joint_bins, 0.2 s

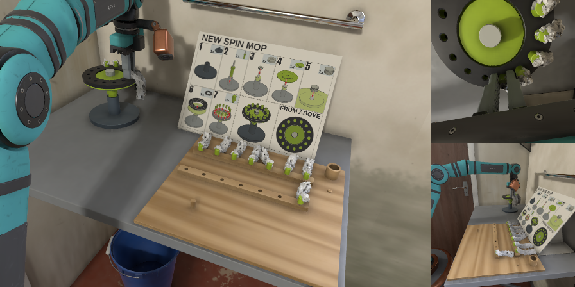R joints -12 22 69 2 89 101, 864 174 160, -1 3 -100, 100 2 -1, 13. Camera 53 -305 545, 80 20 -56, 28 -96 7

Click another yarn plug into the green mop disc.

128 128 127 128 128 123 0
